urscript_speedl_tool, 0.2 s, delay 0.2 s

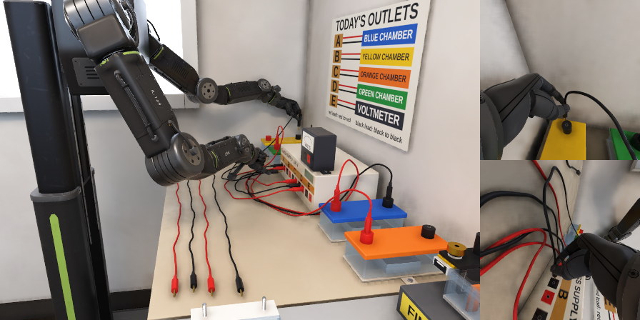R 90 367 1055, 78 59 21, -26 0 96, 0, tips 15 32 104, 14 49 105, 6 37 57, -8 35 50, -18 34 46. L 248 256 1424, 47 80 -37, -74 14 -66, 0, tips 16 -33 104, 14 -49 105, 5 -38 53, -8 -35 48, -18 -34 44. Base. Camera 410, 0 30 95, 100 0 0

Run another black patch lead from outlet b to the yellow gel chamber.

speedl(in_tool([-0.009, -0.001, 0.019, 0.00, 0.00, 0.00]), a=5) # right
rq_move(254) # right
set_thumb([0.000, 0.000, 0.000]) # right
set_index([0.000, 0.000, 0.000]) # right
set_middle([0.000, 0.000, 0.000]) # right
set_ring([0.000, 0.000, 0.000]) # right
set_little([0.000, 0.000, 0.000]) # right
speedl(in_tool([-0.014, 0.003, 0.012, 0.00, 0.00, 0.00]), a=5) # left
rq_move(253) # left
set_thumb([0.000, 0.000, 0.000]) # left
set_index([0.000, 0.000, 0.000]) # left
set_middle([0.000, 0.000, 0.000]) # left
set_ring([0.000, 0.000, 0.000]) # left
set_little([0.000, 0.000, 0.000]) # left
set_base([0.000, 0.000, 0.00])
